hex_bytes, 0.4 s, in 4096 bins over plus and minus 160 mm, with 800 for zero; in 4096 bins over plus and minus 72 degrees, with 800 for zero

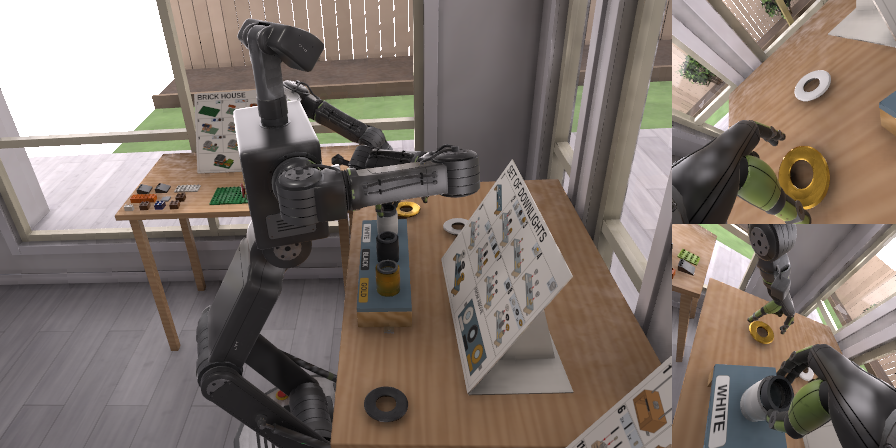R 77 789 1356, 3 100 2, 60 -4 80, 43, tips 16 17 125, 24 75 126, 7 75 126, -10 42 56, -22 41 51. L 153 883 1566, -1 100 1, -99 -1 11, 96, tips 15 10 124, 24 -104 125, 6 -104 126, -10 -40 66, -22 -39 59. Base. Camera 1752, -4 52 85, 100 8 0

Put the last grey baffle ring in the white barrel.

8237FF8268047B37FC9337F575381881586680D80385A8138008008008008008007FC802801800800800000800800800800800800800800800800800800800800800800800800
